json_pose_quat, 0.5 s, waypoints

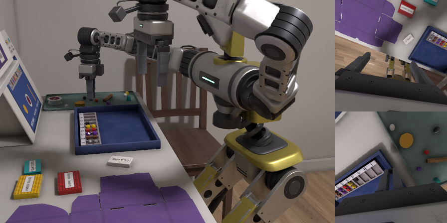R 402 -323 68, 0 -1 -100, -49 -87 0, 11. L 378 205 263, 0 0 -100, 0 -100 0, 110. Base. Camera 674 960 456, -39 -86 -33, -92 40 2
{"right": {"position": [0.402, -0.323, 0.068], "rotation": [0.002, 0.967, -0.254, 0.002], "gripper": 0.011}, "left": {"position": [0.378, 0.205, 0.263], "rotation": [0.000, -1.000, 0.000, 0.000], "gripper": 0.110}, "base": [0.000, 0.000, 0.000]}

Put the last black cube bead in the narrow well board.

{"right": {"position": [0.427, -0.203, 0.063], "rotation": [0.000, 0.992, -0.127, 0.001], "gripper": 0.000}, "left": {"position": [0.378, 0.205, 0.262]}}
